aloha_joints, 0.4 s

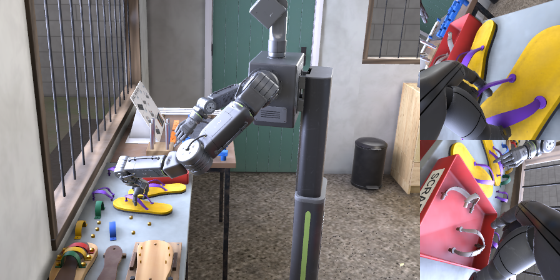R joints 38 62 -67 110 60 -28 -48, 492 -193 136, 56 -6 -83, 11 99 0, 55, tips 13 -7 104, 13 84 105, 5 37 62, -8 34 55, -18 33 50. L joints 38 35 -49 61 93 -68 -102, 518 211 36, 15 -5 -99, 20 98 -2, 30, tips 14 -10 103, 13 -67 104, 5 -38 53, -9 -36 47, -19 -35 43. Torso joints 841. Base. Camera -185 1799 894, 25 -91 -34, -96 -26 1
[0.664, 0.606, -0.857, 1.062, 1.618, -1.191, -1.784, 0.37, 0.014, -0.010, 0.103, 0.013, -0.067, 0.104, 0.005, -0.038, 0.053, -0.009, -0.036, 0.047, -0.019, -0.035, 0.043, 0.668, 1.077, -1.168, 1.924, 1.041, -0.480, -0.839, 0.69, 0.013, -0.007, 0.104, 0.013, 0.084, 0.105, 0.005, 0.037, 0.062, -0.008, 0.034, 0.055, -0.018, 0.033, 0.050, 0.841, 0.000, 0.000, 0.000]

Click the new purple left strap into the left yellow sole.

[0.668, 0.590, -0.858, 1.032, 1.617, -1.190, -1.800, 0.41, 0.014, -0.007, 0.103, 0.013, -0.067, 0.104, 0.005, -0.038, 0.053, -0.009, -0.036, 0.047, -0.018, -0.035, 0.043, 0.668, 1.076, -1.168, 1.923, 1.042, -0.480, -0.839, 0.68, 0.013, -0.007, 0.104, 0.013, 0.086, 0.105, 0.005, 0.036, 0.063, -0.008, 0.034, 0.055, -0.018, 0.033, 0.049, 0.841, 0.000, 0.000, 0.000]
